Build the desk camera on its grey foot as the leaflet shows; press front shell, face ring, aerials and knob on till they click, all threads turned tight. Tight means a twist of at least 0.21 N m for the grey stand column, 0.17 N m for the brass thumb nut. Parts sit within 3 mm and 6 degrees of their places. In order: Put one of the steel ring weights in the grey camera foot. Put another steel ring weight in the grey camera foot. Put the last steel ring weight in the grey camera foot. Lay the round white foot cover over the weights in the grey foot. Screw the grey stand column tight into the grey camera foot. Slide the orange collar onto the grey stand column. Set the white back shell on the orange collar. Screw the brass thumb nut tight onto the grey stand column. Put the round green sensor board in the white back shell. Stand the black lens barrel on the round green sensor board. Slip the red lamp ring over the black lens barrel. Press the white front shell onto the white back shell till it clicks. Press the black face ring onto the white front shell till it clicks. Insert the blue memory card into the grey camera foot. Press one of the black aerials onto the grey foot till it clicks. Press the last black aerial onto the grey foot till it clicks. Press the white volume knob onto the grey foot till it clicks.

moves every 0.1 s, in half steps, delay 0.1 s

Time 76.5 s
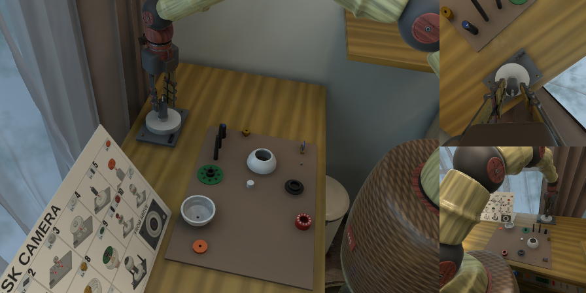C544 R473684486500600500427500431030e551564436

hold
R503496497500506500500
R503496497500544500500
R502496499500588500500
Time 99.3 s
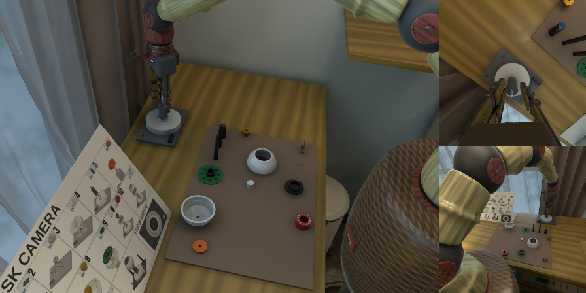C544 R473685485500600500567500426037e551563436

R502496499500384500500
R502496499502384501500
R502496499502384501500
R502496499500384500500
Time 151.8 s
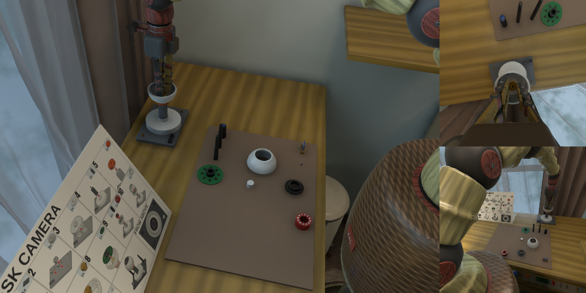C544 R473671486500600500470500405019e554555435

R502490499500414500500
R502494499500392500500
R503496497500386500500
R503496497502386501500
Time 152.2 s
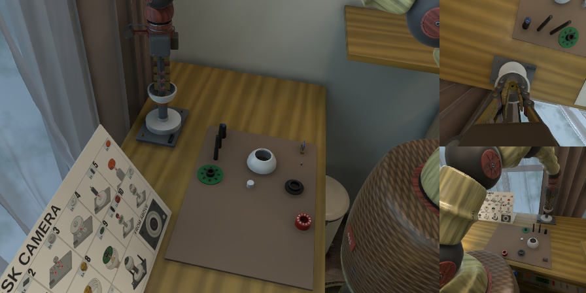C544 R473670486500600500539500408019e554555435

R503496497502386501500
R502496499500386500500
R502496499500386500500
R502496499500386500500
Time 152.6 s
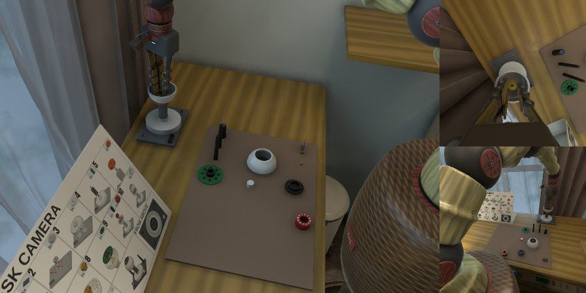C544 R473671486500600500594500467019e554555435

R502494499502386501500
R503496497502386501500
R503496497502386501500
R501496498500386500500
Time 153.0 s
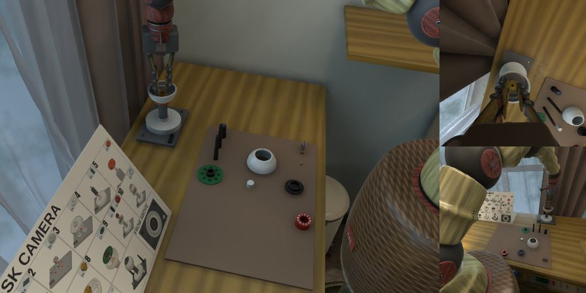C544 R473670486500600500593500538019e554555434

R501496498500386500500
R502498499502386499500
R503496497502386501500
R503494497500386500500
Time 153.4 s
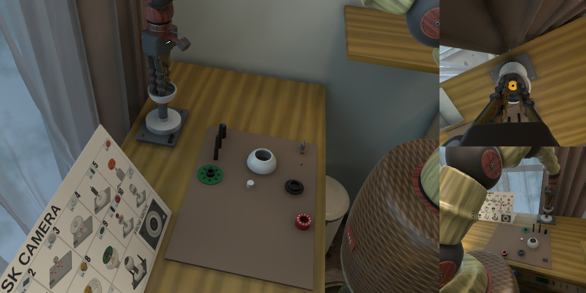C544 R473671486500600500525500597019e554555435

R502494499500386500500
R502496499502386501500
R502496499502388501500
R503496497502388501500
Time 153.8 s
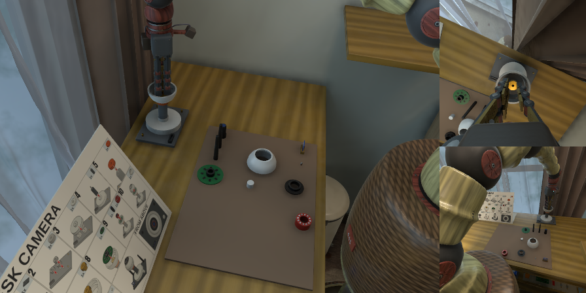C544 R473670486500600500446500584019e554555435

R503496497500386500500
R503496497500386500500
R502496499502386501500
R502496499502386501500
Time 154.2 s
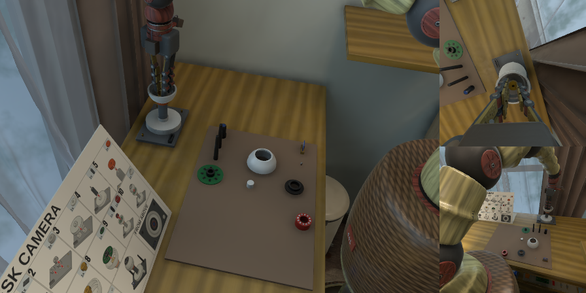C544 R473670486500600500401500517019e554555435

R503496497502386501500
R503496497500386500500
R503496497500394500500
R501496498500432500500
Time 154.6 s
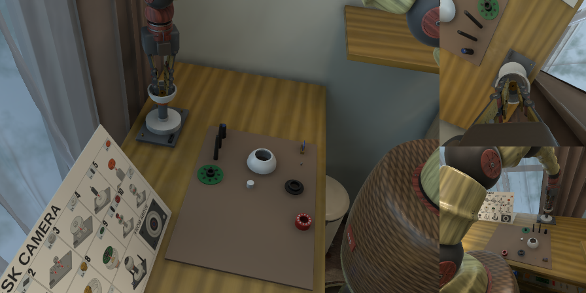C544 R473670486500600500415500447019e554555435

hold
R502496499500496500500
hold
hold
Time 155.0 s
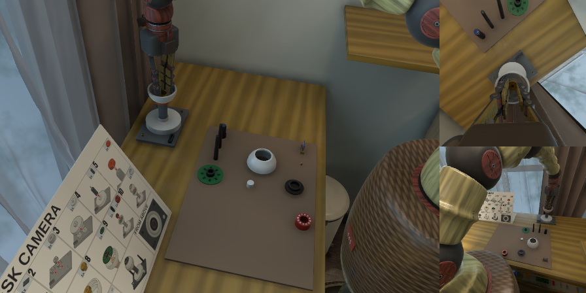C544 R473671486500600499428500431019e554556435

R503504497
R503514497502508501500
R503512497500546500500
R503510497500588500500
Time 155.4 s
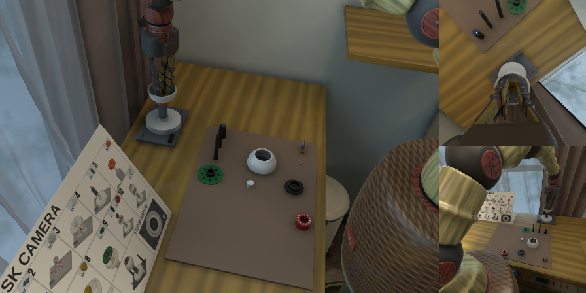C544 R473671486500600500419500441018e554556435

R503510497500610500500
R505510497500614500500
R505510497498616499500
R505510497498616499500
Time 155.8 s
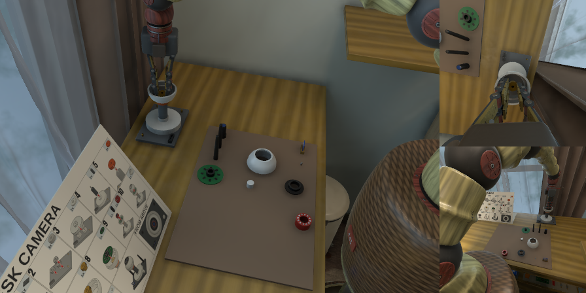C544 R473671486500600500401500517018e554556435

R505508497498616499500
R505508497500616500500
R505508497500616500500
R507510496500614500500
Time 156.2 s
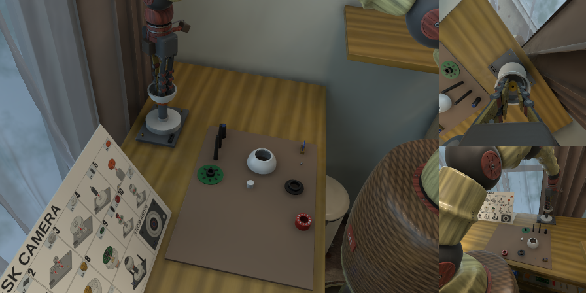C544 R473671486500600500446500584018e554556435

R507510496498614499500
R507510496498610499500
R507510496498586499500
R507508496498558499500
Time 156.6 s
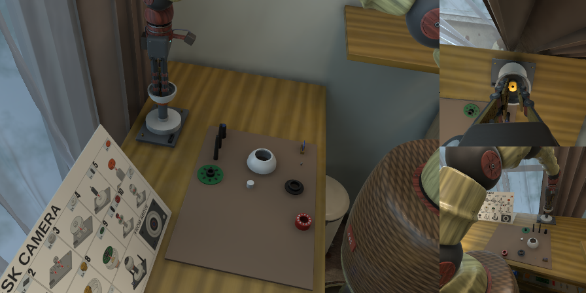C544 R473671486499600500522500598018e554556435

R507508496498542499500
R506508495501538498500
R506508495501538498500
R506508495498544499500
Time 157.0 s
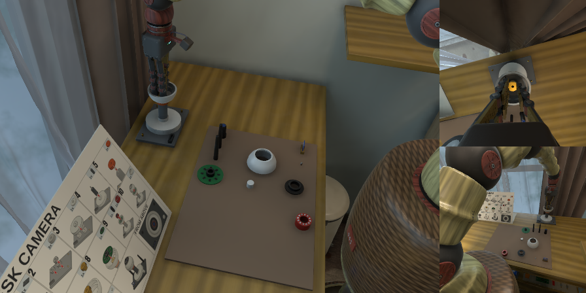C544 R473671486500600500548500588018e554556435

R507508496498570499500
R506508495498598499500
R506508493500612500500
R506508493500610500500
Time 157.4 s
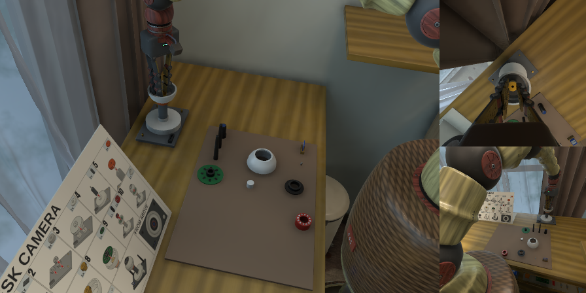C544 R473671486500600500589500546018e554556435

R506508495498584499500
R506508495498556499500
R506508495498542499500
R506508495498540499500
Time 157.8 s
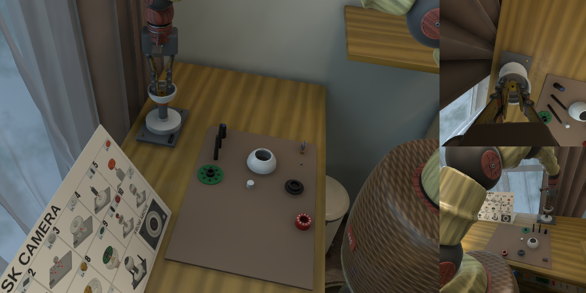C544 R473672486500600500600500500018e554556435

R506508495498538499500
R506508495500544500500
R506508495500570500500
R504508495498596499500
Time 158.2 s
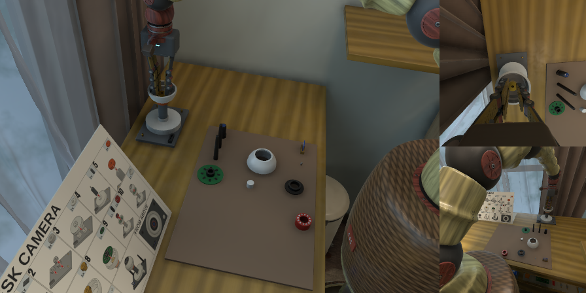C544 R473672486499600500590501456019e554556435

R504508495498612499500
R504508495498616499500
R506508495500616500500
R506508495500614500500
